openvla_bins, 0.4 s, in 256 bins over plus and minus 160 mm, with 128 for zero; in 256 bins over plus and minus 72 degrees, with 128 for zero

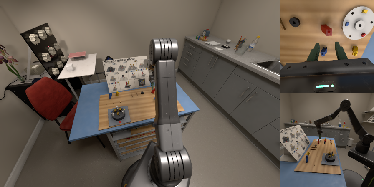R 132 -52 903, 4 81 58, 95 -21 24, 42. Base. Head 31 43. Camera 675, 0 -73 -68

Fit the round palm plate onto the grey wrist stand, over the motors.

181 110 168 126 129 127 97 128 128 128 128 128
